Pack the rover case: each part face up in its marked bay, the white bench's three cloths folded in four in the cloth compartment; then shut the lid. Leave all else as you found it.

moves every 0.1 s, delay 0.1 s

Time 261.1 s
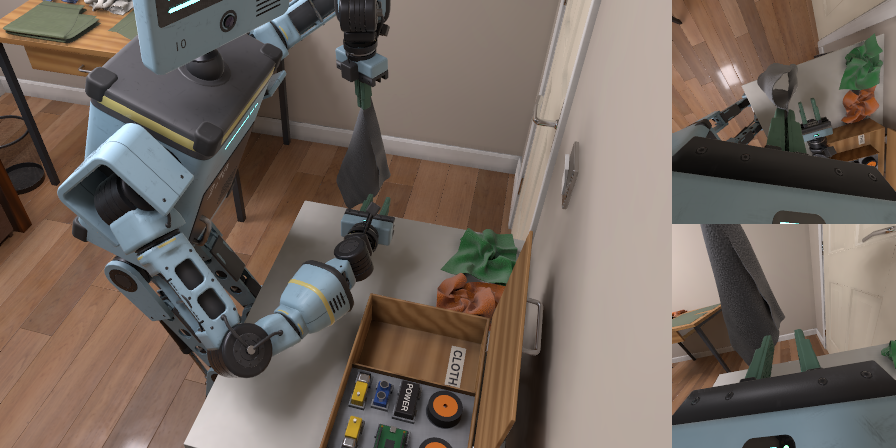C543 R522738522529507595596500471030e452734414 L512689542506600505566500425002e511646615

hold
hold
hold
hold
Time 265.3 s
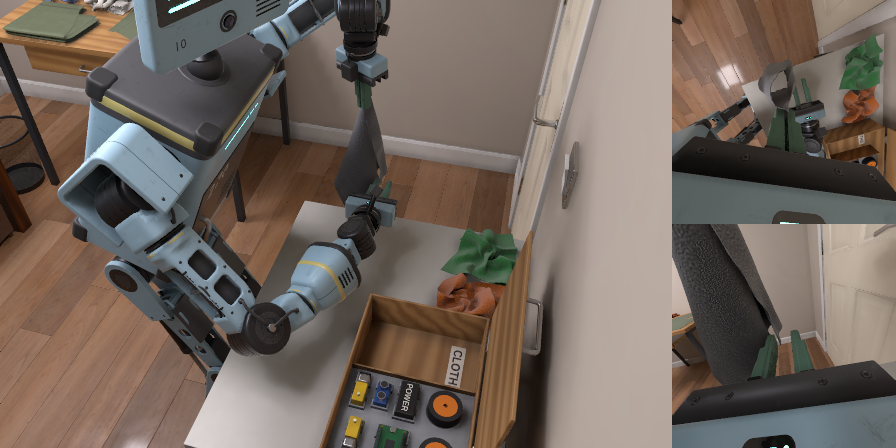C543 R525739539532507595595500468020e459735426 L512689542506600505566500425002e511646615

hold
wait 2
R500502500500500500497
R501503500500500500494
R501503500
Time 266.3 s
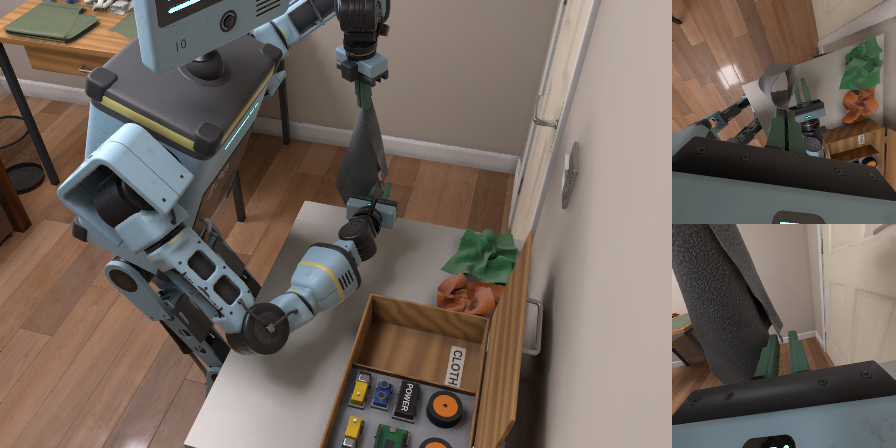C543 R526741539532507595595500468014e459736427 L512689542506600505566500425002e511646615

R501501501
hold
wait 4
R501500501
R503500503
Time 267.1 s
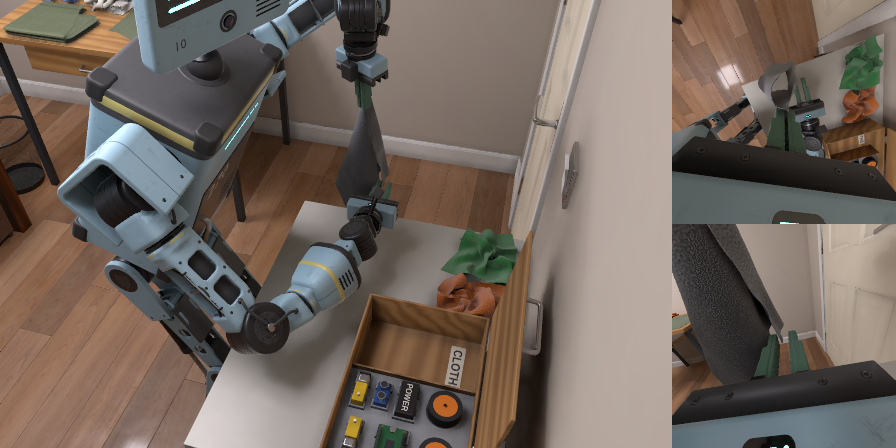C543 R526741539532507595595500468014e459736428 L512689542506600505566500425002e511646615

R503500504
R503500503
R502499504
R502499504
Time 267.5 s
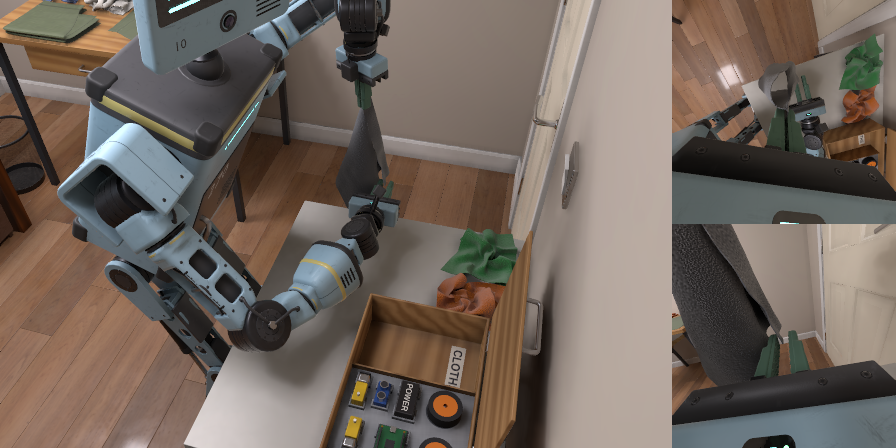C543 R527741541532507595595500468014e460736430 L512689542506600505566500425002e511646615

R502499503
R501499502
R500499501
hold
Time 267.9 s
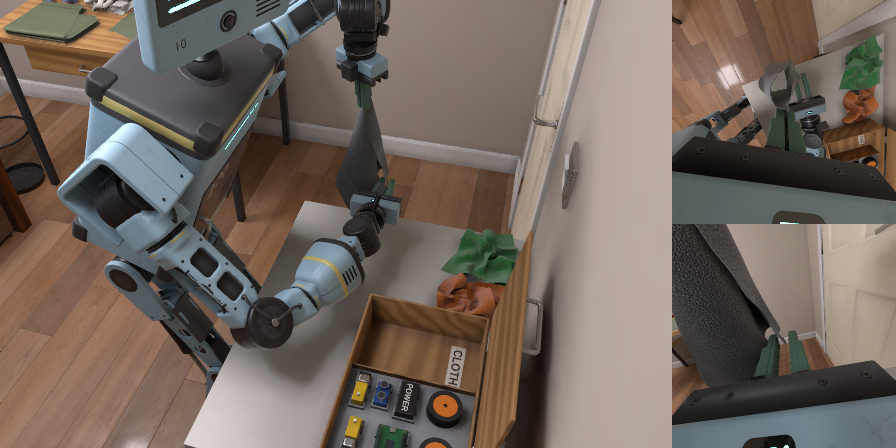C543 R528740542532507595595500468014e461736431 L512689542506600505566500425002e511646615

R500500500
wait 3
R500500500500500500486
hold
hold
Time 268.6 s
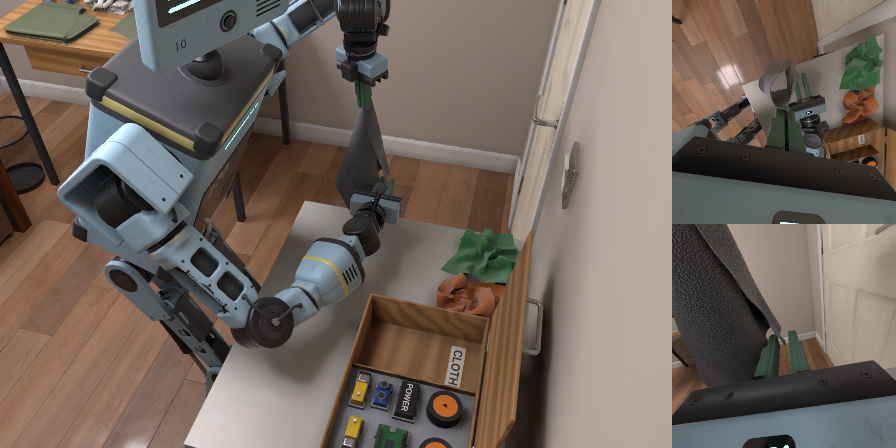C543 R528740542532507595595500468012e461736431 L512689542506600505566500425002e511646615

hold
hold
hold
hold
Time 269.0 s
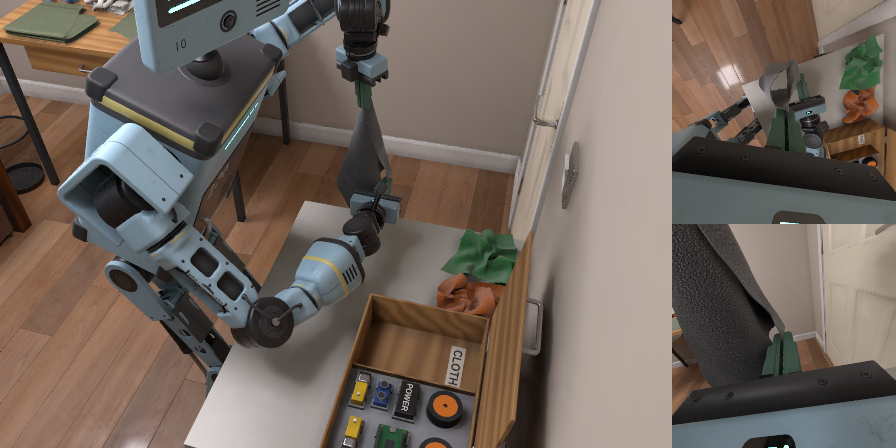C543 R528740542532507595595500468002e461736431 L512689542506600505566500425002e511646615

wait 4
R499499498498500501500e508490491 L500501500498499501500
R497497496496500501500e515479484 L500503501496498502500
R495495493493500502500e524462476 L500505502492497504500
R492494492491499503500e532444474 L500506502489497505500
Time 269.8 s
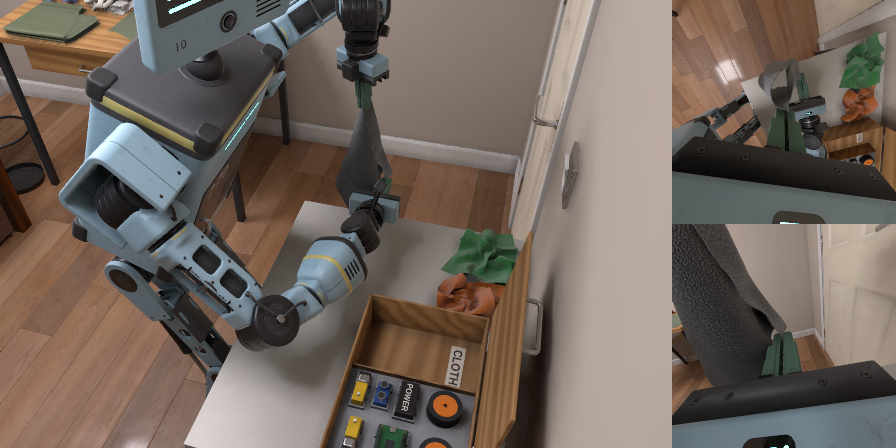C543 R526739540532513594595500468002e467727424 L512690542503600499568497427002e510649619

R492494492491499503500 L500506503490497505500
R493495492492499503500 L500505503491497504500
R494496491493499503500e527429499 L500504502492498503500
R494495490491500503500e521429505 L500505502491497504500
